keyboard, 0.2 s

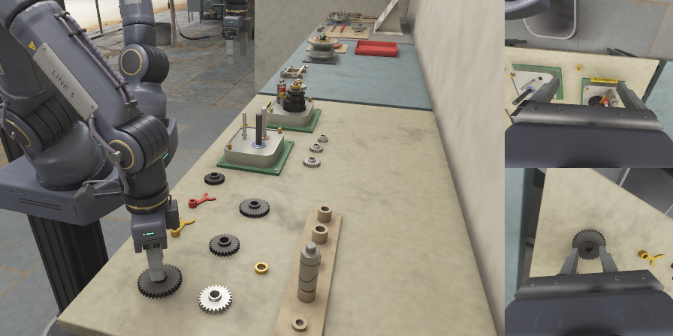R -160 462 498, 0 100 0, -23 0 97, 40. L -45 290 1225, 0 100 0, 29 0 96, 110. Base. Camera 1358, 0 49 87, 100 0 0

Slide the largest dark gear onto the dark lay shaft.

R> w1
